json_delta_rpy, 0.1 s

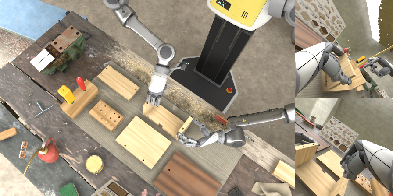R 612 -33 981, 29 18 -94, 92 24 33, 0, tips 22 47 87, 19 51 134, 6 47 81, -11 44 71. L 603 129 925, -3 -100 2, -100 3 0, 84, tips 10 0 134, 26 -100 138, 7 -100 135, -11 -100 131. Base. Camera 999 182 2055, -33 -23 -92, -61 79 2

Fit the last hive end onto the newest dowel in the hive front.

{"left": {"grip": 0.66, "thumb": {"thumb_x": 0.0, "thumb_y": 16.5, "thumb_z": 3.5}, "index": {"index_x": 0.6, "index_y": -6.9, "index_z": 0.0}, "middle": {"middle_x": 0.3, "middle_y": -6.0, "middle_z": 1.0}, "ring": {"ring_x": 0.0, "ring_y": -3.0, "ring_z": -0.1}}}
